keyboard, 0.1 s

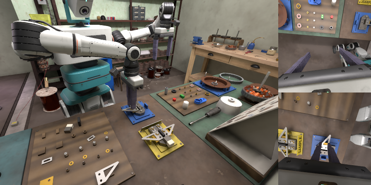R -28 385 514, 0 100 0, -51 0 86, 25. L 154 226 842, 0 100 0, -74 0 -68, 128. Base. Camera 444, 1 52 85, 100 -2 0

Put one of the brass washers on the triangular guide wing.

R> a10 r4 s12 q3
